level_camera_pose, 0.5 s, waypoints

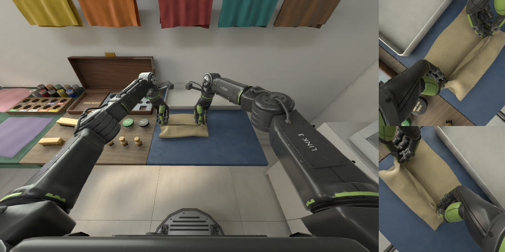R 52 496 451, -1 72 -69, -31 66 68, 0, tips 16 43 123, 21 56 125, 4 54 125, -12 50 122, -28 53 109. L -139 497 456, -1 71 -70, -31 -67 -67, 0, tips 15 -50 120, 22 -56 125, 5 -54 124, -13 -52 121, -28 -53 109. Base. Head 0 49. Camera 1328, 0 75 66, 100 0 0
R513624363499572431469566568000t500500500i500500500m500500500r500500500l500500500 L465624364499571430469433433000t500500500i500500500m500500500r500500500l500500500 B500500500 E500500

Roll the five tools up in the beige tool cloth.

R513624363500572431469566568000t501511495i499493497m500498499r500501500 L465625364499571430469433433000t502492496i498509496m499501499l500499500
